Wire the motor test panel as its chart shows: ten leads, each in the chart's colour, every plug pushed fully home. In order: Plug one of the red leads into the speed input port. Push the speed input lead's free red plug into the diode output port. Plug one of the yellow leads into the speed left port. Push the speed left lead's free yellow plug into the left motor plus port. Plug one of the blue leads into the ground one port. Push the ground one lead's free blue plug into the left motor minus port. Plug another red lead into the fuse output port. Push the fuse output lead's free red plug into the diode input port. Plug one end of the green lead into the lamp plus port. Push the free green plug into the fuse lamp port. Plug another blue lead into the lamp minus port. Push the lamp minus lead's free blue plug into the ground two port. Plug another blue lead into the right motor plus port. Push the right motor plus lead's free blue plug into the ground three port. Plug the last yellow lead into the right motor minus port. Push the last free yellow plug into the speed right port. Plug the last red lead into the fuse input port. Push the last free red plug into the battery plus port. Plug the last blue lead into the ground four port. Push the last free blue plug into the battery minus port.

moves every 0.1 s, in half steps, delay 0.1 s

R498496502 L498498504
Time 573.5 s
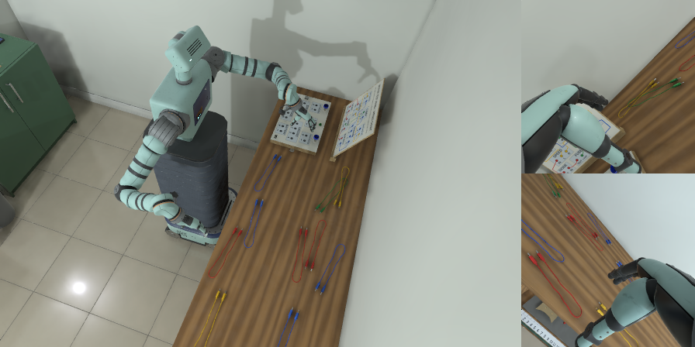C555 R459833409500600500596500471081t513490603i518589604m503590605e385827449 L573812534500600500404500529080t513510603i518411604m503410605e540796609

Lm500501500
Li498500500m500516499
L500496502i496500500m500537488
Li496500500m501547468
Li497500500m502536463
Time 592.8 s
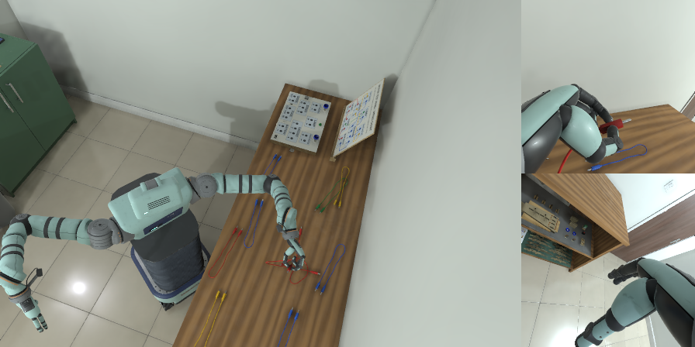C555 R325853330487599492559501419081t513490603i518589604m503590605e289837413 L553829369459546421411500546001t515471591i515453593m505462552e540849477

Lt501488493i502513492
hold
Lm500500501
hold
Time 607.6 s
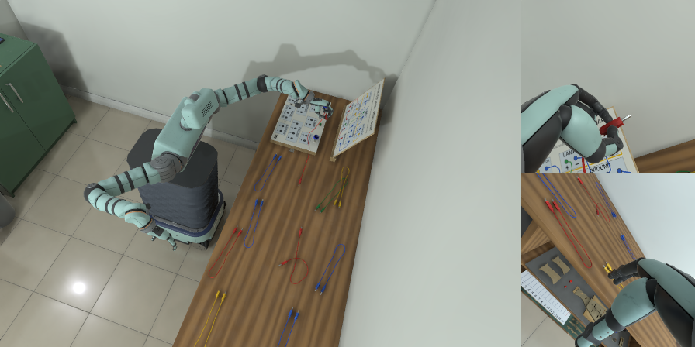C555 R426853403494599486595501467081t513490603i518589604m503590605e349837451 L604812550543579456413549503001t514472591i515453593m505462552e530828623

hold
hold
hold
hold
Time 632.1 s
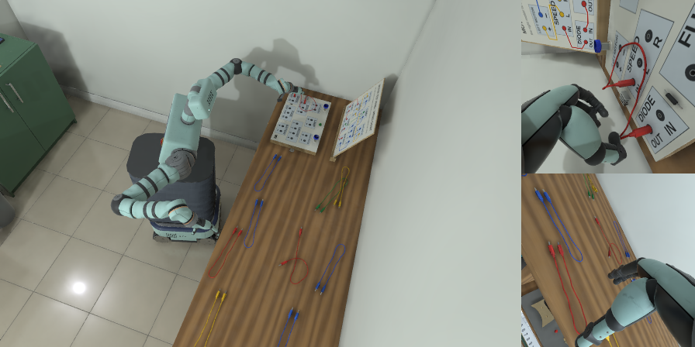C555 R468853415498599485600501496081t513490603i518589604m503590605e380837438 L584876662508574567401503510014t513480590i514441591m505464560e491841670

L518442468451494507500i500501500
L519456476449494504500m500500501
L520468484451494505500
L517478488453494503500
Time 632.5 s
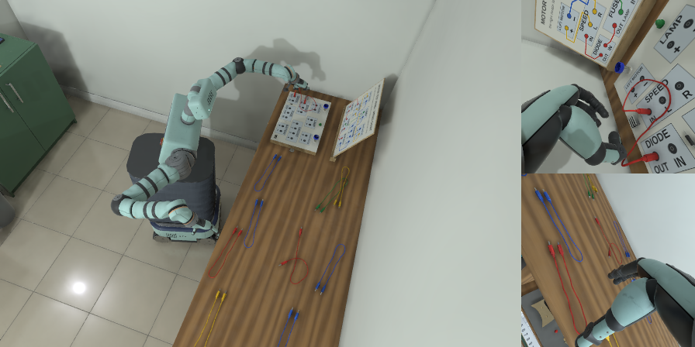C555 R468853415498599485600501496081t513490603i518589604m503590605e380837438 L588865654502594535400500504014t514479590i514442591m505463562e495836666

L513488491462496500500
L510494497474498499500
L504496498488498501500
hold
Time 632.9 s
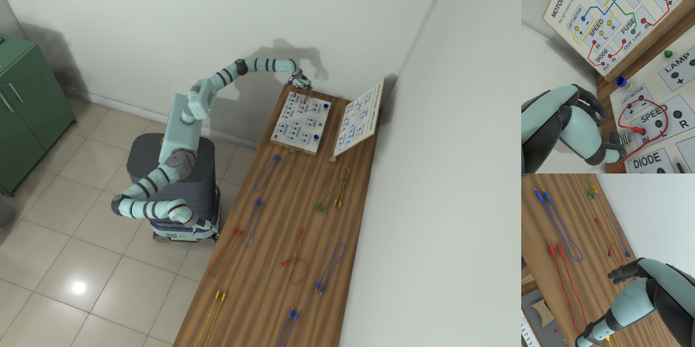C555 R468853415498599485600501496081t513490603i518589604m503590605e380837438 L591863651500599511400500502014t514479590i514442591m505463562e498836663

L498498502500500498500
hold
hold
hold
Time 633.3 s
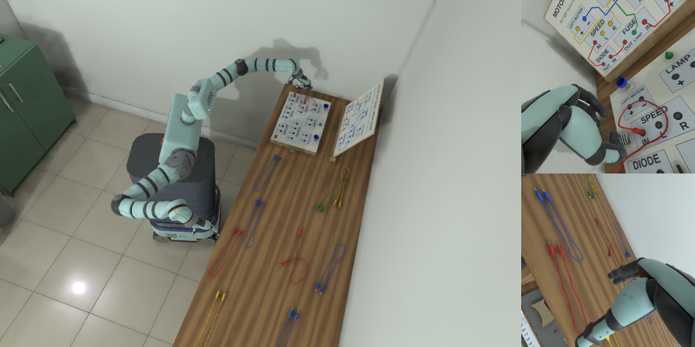C555 R468853415498599485600501496081t513490603i518589604m503590605e380837438 L591863651500599510400500501014t514479590i514442591m505463562e498836663

B502498493
B505495481
B508491468
B511487456
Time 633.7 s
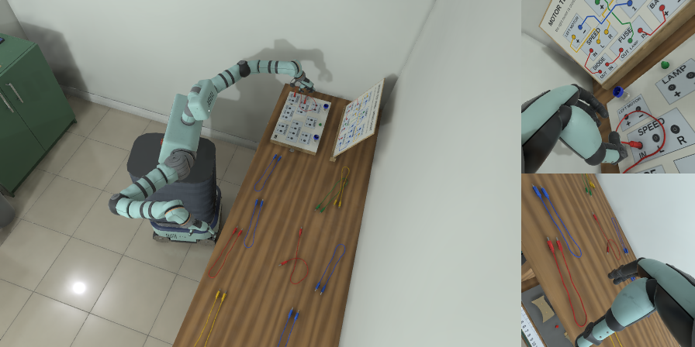C555 R463853412498599485600501492081t513490603i518589604m503590605e378837438 L596863643501599510400500505014t514479590i514442591m505463562e502836660

B514484446
B515482438
B516480432
B518478428
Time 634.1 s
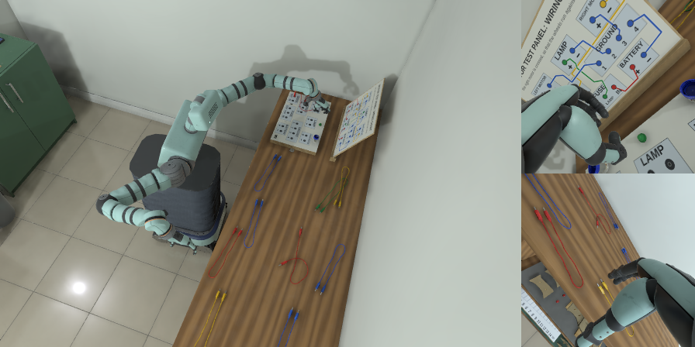C555 R444853396495599486597501475081t513490603i518589604m503590605e365837437 L615863601502599510403500523014t514479590i514442591m505463562e523836637

B518478427
B517479429
B516480434
B515482440
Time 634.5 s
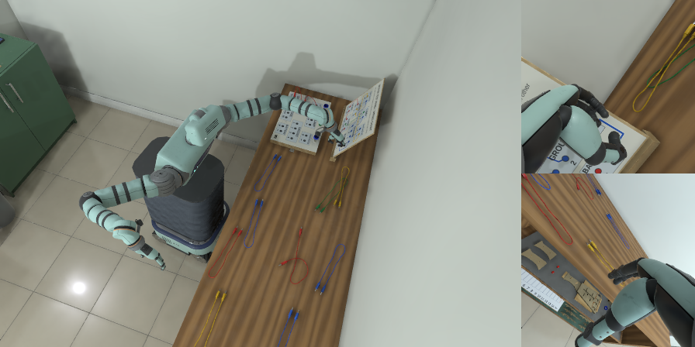C555 R415854382492599488589501454081t513490603i518589604m503590605e347837440 L628863544505599509410500544014t514479590i514442591m505463562e546836599

L496496504 B513485448
B510488459
B507492472
B504496486
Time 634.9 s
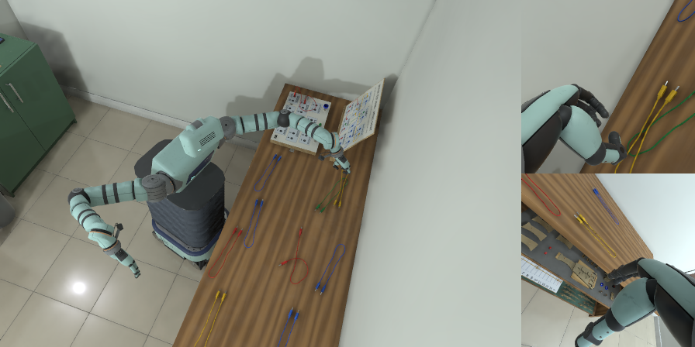C555 R394854377491599489581501441081t513490603i518589604m503590605e335837445 L628863505506599509418500557014t514479590i514442591m505463562e557836570

hold
hold
hold
hold
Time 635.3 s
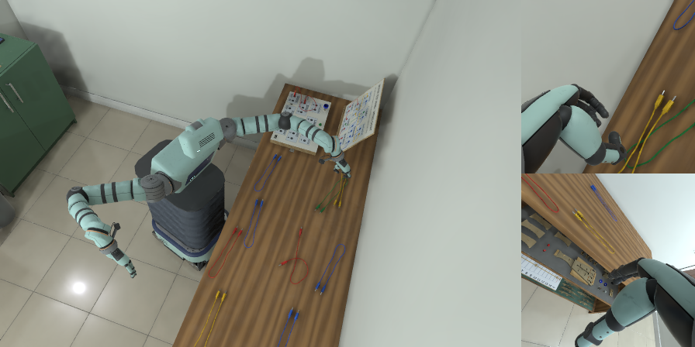C555 R392853377490599489580501440081t513490603i518589604m503590605e333837446 L628863502506599508418500558014t514479590i514442591m505463562e558836565

hold
hold
hold
L502498498491498507500
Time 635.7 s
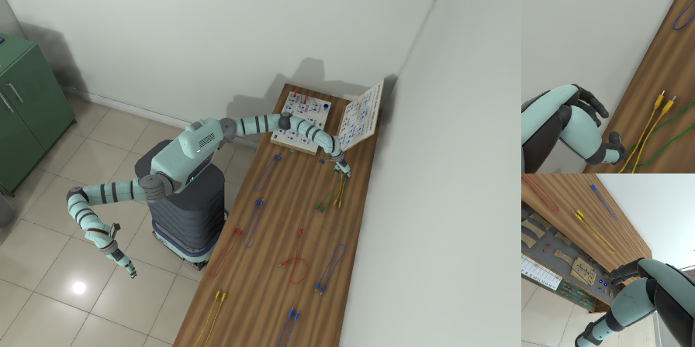C555 R392853377490599489580501440081t513490603i518589604m503590605e333837446 L628863502506599508418500558014t514479590i514442591m505463562e558836565

L507500495480496514500
L511506493468494519500
L513514491459492526500
L515526494455492529500
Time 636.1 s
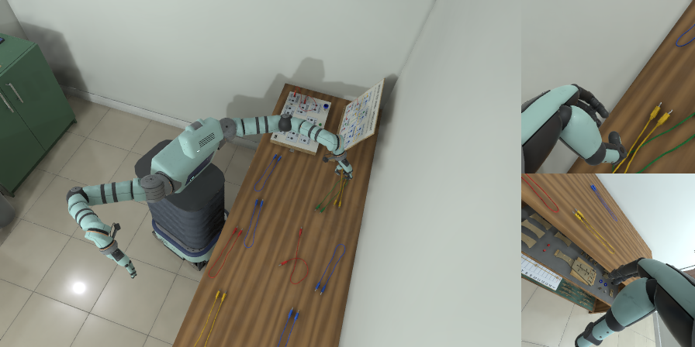C555 R392853377490599489580501440081t513490603i518589604m503590605e333837446 L630864500494599490416501555014t514479590i514442591m505463562e558838564

L515538496453492527500
L514552498453492527500
L512568499455490527500
L506578499459492522500
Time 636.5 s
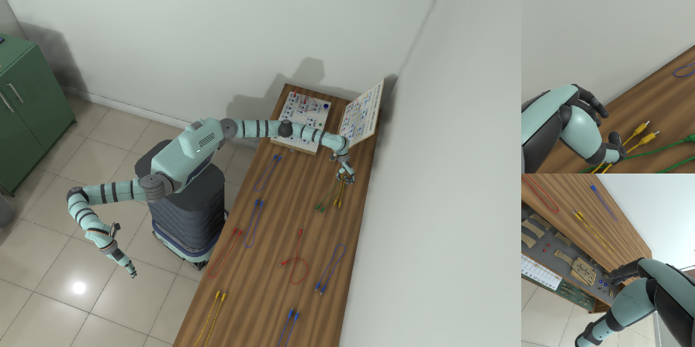C555 R392853377490599489580501440081t513490603i518589604m503590605e333837446 L633874497475586455413500549014t514479590i514442591m505463562e559847561

L502582496466494516500
L498564496481496510500
L496540496
L496518498
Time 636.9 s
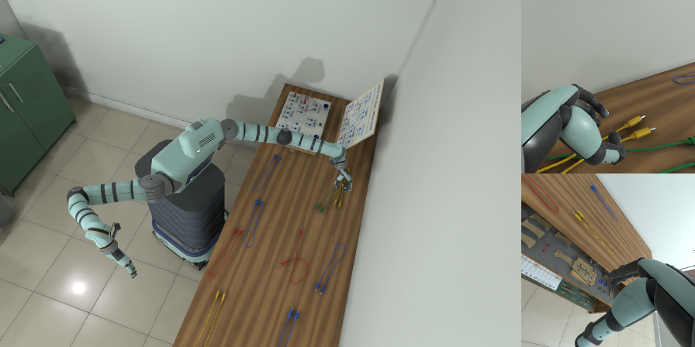C555 R393853377490599489580501440081t513490603i518589604m503590605e333837446 L633890496468572438411500546014t514479590i514442591m505463562e558859558

hold
hold
hold
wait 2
L496496500
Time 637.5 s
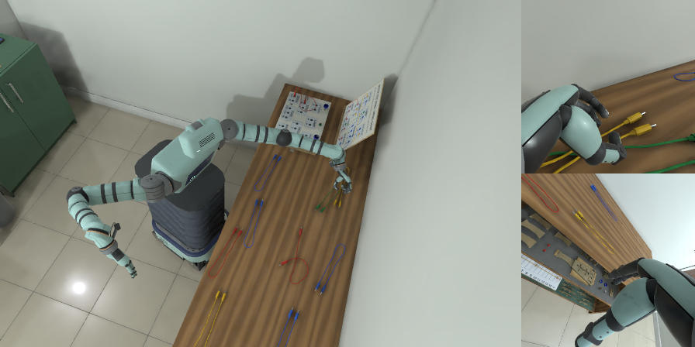C555 R392853377490599489580501440081t513490603i518589604m503590605e333837446 L633892496468572438411500546014t514479590i514442591m505463562e558860557

hold
L496496502
hold
hold
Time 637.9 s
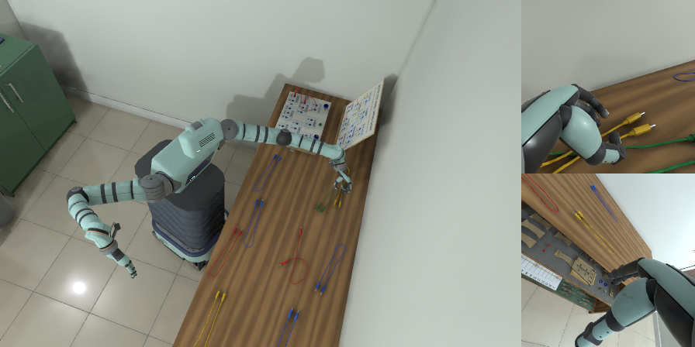C555 R392853377490599489580501440081t513490603i518589604m503590605e333837446 L633892495468572438411500546014t514479590i514442591m505463562e558860557

L488518483
L480538466
L483536470
L488524483
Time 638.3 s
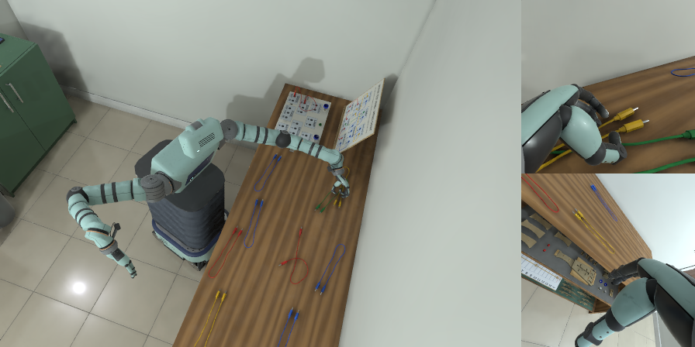C555 R392853377490599489580501440081t513490603i518589604m503590605e333837446 L631898490468572438411500546014t514479590i514442591m505463562e557863557

L488510483
L483500474
L481498472
L485498474
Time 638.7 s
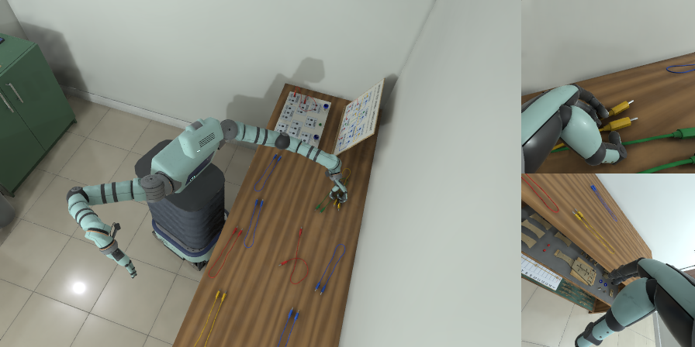C555 R392853377490599489580501440081t513490603i518589604m503590605e333837446 L628900485468572438411500546014t514479590i514442591m505463562e556865556

L491502487
L496508500
hold
hold
